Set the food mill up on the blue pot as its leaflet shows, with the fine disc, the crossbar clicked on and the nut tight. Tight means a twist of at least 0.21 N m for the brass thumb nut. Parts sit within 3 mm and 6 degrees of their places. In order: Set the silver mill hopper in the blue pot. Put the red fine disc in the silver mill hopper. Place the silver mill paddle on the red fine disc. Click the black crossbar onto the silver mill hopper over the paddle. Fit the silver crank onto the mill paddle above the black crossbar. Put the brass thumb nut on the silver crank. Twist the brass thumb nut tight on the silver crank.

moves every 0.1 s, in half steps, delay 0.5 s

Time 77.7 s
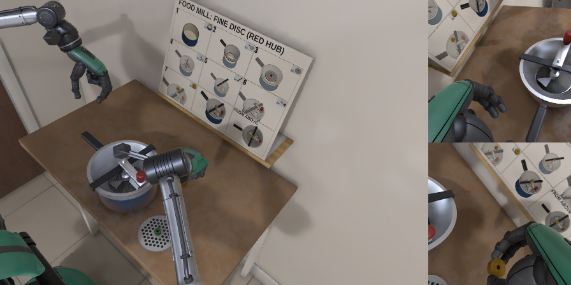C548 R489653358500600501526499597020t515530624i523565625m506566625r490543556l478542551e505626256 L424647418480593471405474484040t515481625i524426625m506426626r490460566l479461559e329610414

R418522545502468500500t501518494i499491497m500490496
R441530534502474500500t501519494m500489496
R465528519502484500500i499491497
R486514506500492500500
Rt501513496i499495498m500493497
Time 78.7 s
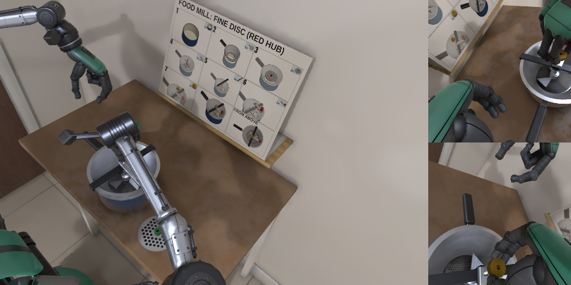C548 R453660379500600500477499597020t515530624i524565625m507566625r490543556l478542551e503634286 L424647418480593471405474484040t515481625i524426625m506426626r490460566l479461559e329610414

R502516498
R500516500
R498516500
R498512500
R500506500
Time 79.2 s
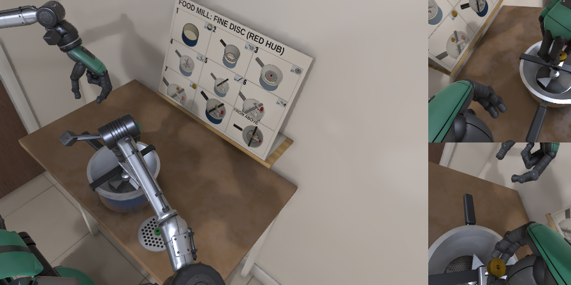C548 R453661378498600501477498597020t515530624i524565625m507566625r490543556l478542551e503636284 L424647418480593470405474484040t515481625i524426625m506426626r490460566l479461559e329610414

hold
Rt501515495i499493498m499492497
Rt502518495i498492498m499491497
R500502500t501509498i499496499m500495499
Rt500499500i500501500m501500500
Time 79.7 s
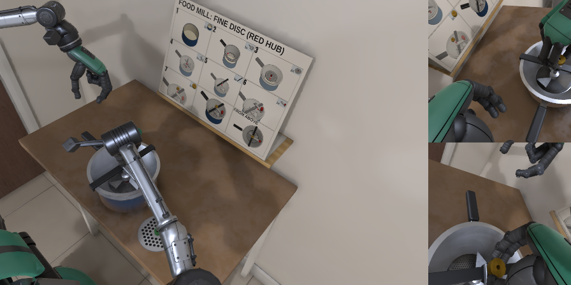C548 R453665378497600502477497597020t515530624i524565625m507566625r490543556l478542551e503637283 L424647418480593471405474484040t515481625i524426625m506426626r490460566l479461559e329610414

Rm501501500
Rt500499500i500502500m500502500
Rt500499500i500502500m500502500
Rt500498500i500503500m500503500
Rt500493500i500505500m500505500r500498503l500498503
Rt500494500i500504500m500503500r500497504l500499503
Rr500498506l501498506
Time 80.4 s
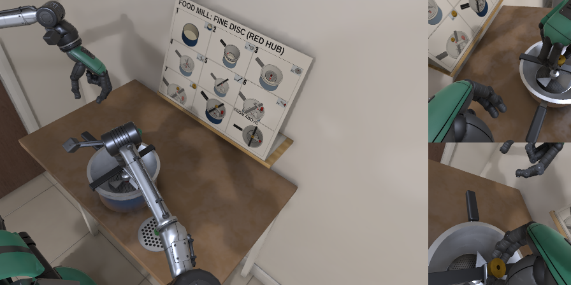C548 R453665379497600502477498597024t515528624i524566625m507567625r490543556l478542551e503637283 L424647418480593471405474484040t515481625i524426625m506426626r490460566l479461559e329610414

Rl501500504
R500488500l500500503 L506500492502488498500
R500468500r500500502l500500502 L515504476506466496500
R506454496498508510500r500500502 L523506463510444496500t500496500i500502500m500502500
R518454489493520530500r500500502 L530508453512430496500t500491499i499504500m500504499r500500498l500500499
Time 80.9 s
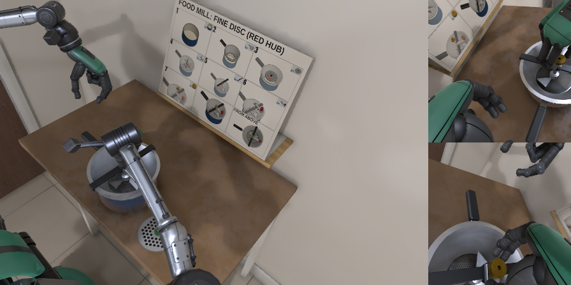C548 R454665379497600502477498597035t515522624i524572625m507572625r490541559l478541554e503637283 L424647418480593471405474484040t515481625i524426625m506426626r490460566l479461559e329610414

R533464479493532546500t500498500i500502500m499502500r500500502l500500501 L536508447512424496500t500496500i500502500m500502500r500499500l500501500
R545482471492538554500 L538510443512424498500t500502500r500500501l500500501
R551496466496538556500m500502500e503504410 L538510445514422500500i500499500m500499500r500500501l500500501e572476516
R551504466500538556500l501499501e497500398 L538508445514422500500e598470515
R549508464504540556500 L540508445514422502500t500501500e622472510
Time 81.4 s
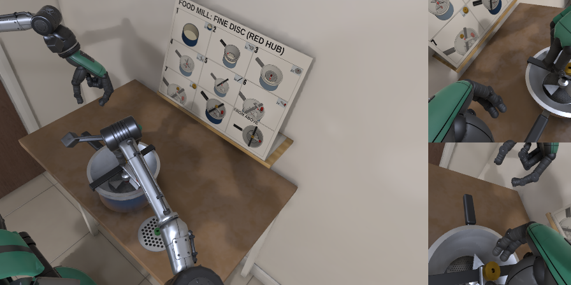C548 R454659378493600501480498598036t515521624i524572625m507572625r490540564l478540558e504635282 L428648413489595471412477458037t515479625i524427625m506427625r490460566l479461559e328610413

R547512462508540556500 L540508445512422506500e642472499
R545516459512540556500 L540512443510422508500e651468483
R543518459518538555500 L540512443510422510500e651450461
R537522463520536551500 L540514443508422512500e644436443
R529526471519532543500 L538514447508422514500e631432424
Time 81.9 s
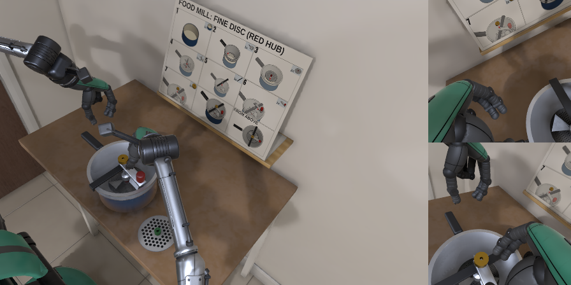C548 R464655371449585508514499599039t515520624i524574625m506574625r490540566l479539560e503636260 L438651399507598482458486410036t515479624i523428625m506428625r490460566l479461560e347604416

R521522481513524530500 L536516451506426512500e613444418
R510512492508514514500 L531520461504434512500e593460419
L523514473502452508500e560474440
R498500502500500500500 L510508486500476504500e529486467
Le506496492
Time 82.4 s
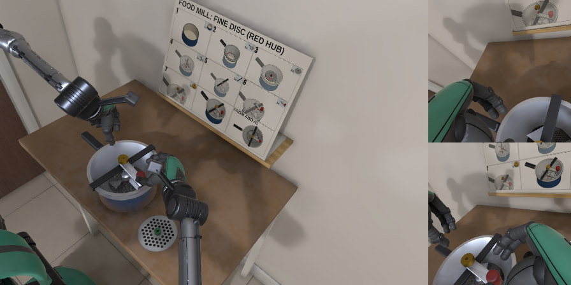C548 R474658363424551540546500589040t515520624i524574625m507574625r490540566l479539560e497629236 L448654386506600496526494404036t515479624i523428625m506428625r490460566l479461560e383591405

R496500500
L498500502
hold
R496502502 L500504500
R488506508 L500512500e502494494
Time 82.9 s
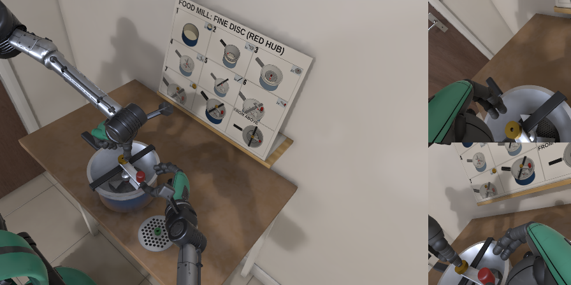C548 R476660361423541548553501584040t515520624i524574625m507574625r490540566l479539560e496629234 L453658379499600500563501423036t515479624i523428625m506428625r490460566l479461560e397585392

R482508511 L500520500e504494492
R480510513 L500520500498500500500e504494492
R480510511 L500520500e504500496
R478510511 L500518500e504504498
R478510511 L500518500e504504498
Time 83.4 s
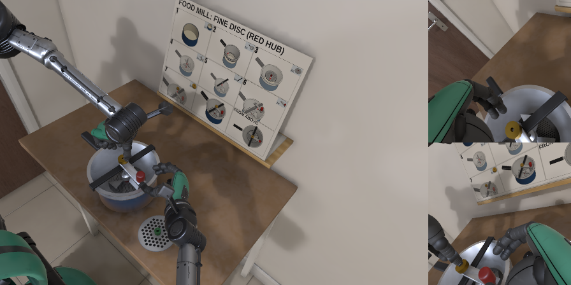C548 R475660362423542548553501585040t515520624i524574625m507574625r490540566l479539560e496629235 L453658379500600500563500422036t515479624i523428625m506428625r490460566l479461560e397585393

R482508511 L500518500
R486504510502500500500 L498512500
R492502504 L498506500
hold
L500500500
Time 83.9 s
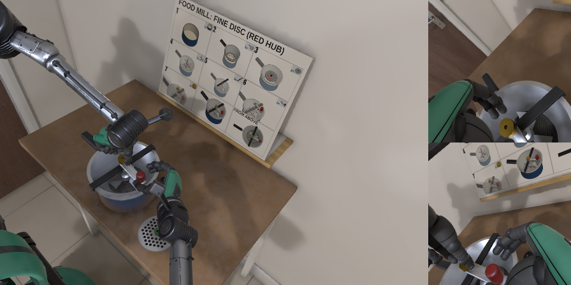C548 R470663365423542548553501585040t515520624i524574625m507574625r490540566l479539560e497633238 L453664379500600499563499422036t515479624i523428625m506428625r490460566l479461560e398586391

Rt500505500i500496500m500495500 Lt500494500i500506500m500505500
Ri500491500 Lt500489500i500511500m500511500
Ri500496500m500495500 Lt500494499i500503499m500502499l500500499
Rt500503500i500496500m500495500 Lt500499500i500502500m500501500l501500500
Rt500503500i500497500m500495500 Lt500494498i500504499m500503499r500500499
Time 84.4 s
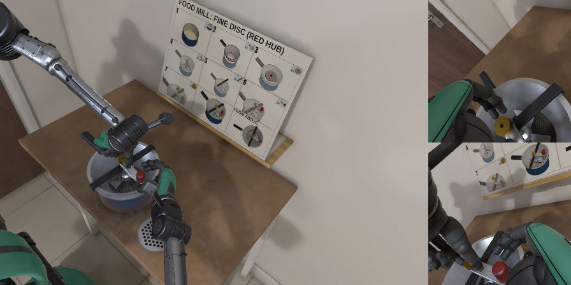C548 R467664366423541548553500585040t515520624i524574625m507574625r490540566l479539560e497634239 L453666379500600499563499422036t515479624i523428625m506428625r490460566l479461560e399586391

Rt500503500m500497500 Lt501485496i499509498m500509498r500500497l500500498
Rt500501500i500501500 Lt501483496i499509498l500500497
Rt501508498i499497499m500496499r500500499l500500498 Lr500500497l501500497
Rt500501500i500500501m500499500r500500501l500500499 Lt501484496r500500497l501499497
Rt501508499i500496500m500497499r500500499l500500499 Lt501484495m499508497r500500497
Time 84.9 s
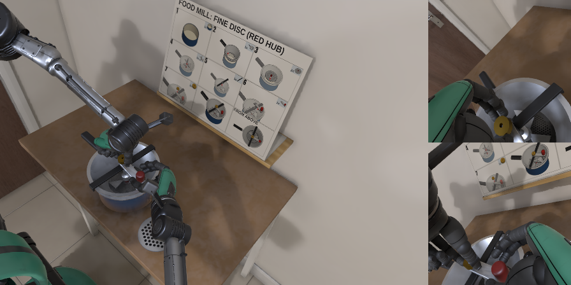C548 R467664366423541548553500585026t515526624i524566625m507566625r490540566l479539560e497634239 L453666379500600499563499422023t515473624i524435625m506434625r490460566l479461560e399586391

Rt501513496i499494498m499494497r500500497l500500498 Li498509497r500500497l500500498
Rt501514496l501500497 Lr500499497l500500498
Rt500509498i500496499m500493498r500500497 Lt502483495l500500498
Rt500505499i500498500m500495499r500500497l501501498 Lt502482494r500499498l500499498
Rt499504499i500499500l500500498 Li499509497r500499498
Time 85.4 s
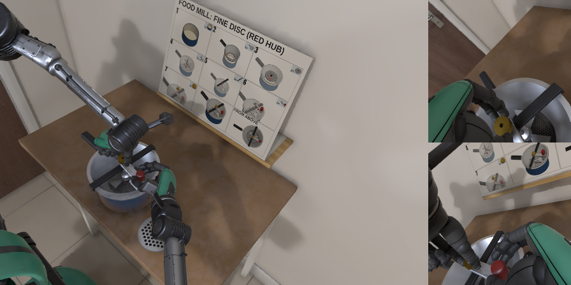C548 R467664366423541548553500585019t515530624i523564625m507564625r490540566l479539559e497634239 L453666379500600499563499422021t515471624i524436626m506435625r490460561l479460555e399586391

Rt499501499i500501500m500497499r500500497l500500498 L500500500500528500500t502481494i499510497m500508497l500499499
Rt499500500r500501498l500501498 L500500500500574500500r499499499l500499499
Rt499500500i500502501m500498500l500501499 L498498500500610498500t501481494m500509497r499499499e447466526
Rt499500501r499501501l500501501 L498498500500622498500t501479493i498511496m500510496
Rt499500500m500499500l500500502 L498498500500624498500r500499499e417472541
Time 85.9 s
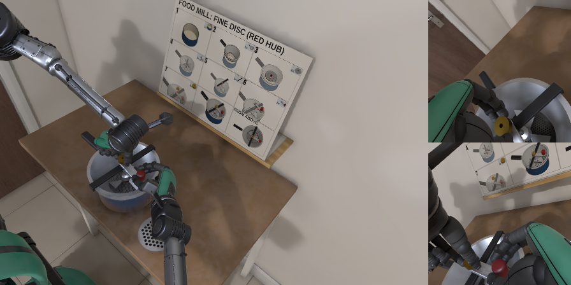C548 R467664366423541548553500585015t516532624i523561624m506564625r490540561l479540555e497634239 L453666379500600499563499422020t515471624i524436625m506436625r490459557l479459552e399586391

Rr500500503l500499503 L498498500500626498500
L498498502500626498500e392498551
Rr500500502l500499502 L498498502500624498500
Rt499500500r500500502 L498498502500616498500e399516539
L500498502500604498500
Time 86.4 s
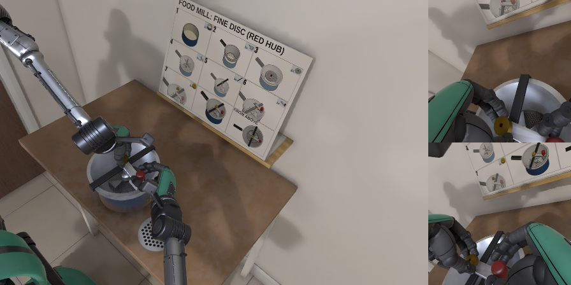C548 R467664366423541548553500585019t515529624i523563625m506563625r490541560l479541554e497634239 L453666379499600499481499402020t515471624i524436625m506436625r490457556l478458551e385580398

Ri501501500l501500501 L500498502500594498500e446498508
Rt500501500 L500498502498584500500
Rr500500501 L502498504498574498500
L502498504498568498500e477558527
L500498504498568498500
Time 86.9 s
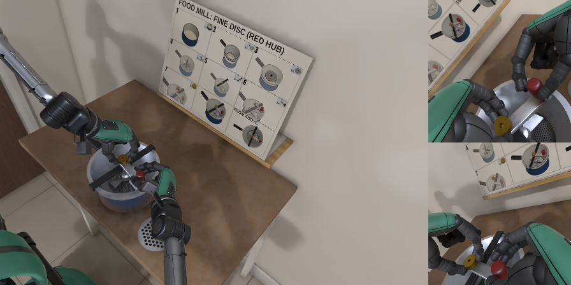C548 R467664366423541548553500585019t515529624i523563625m507563625r490541564l478539557e497634239 L453666379499600500406499467020t515471624i524436625m506436625r490457556l478458551e362582409

L500498504498574500500
L502498502498578500500
L502498502498584500500
Rl500500501 L500498502498600500500e556560504
L500498500498616500500
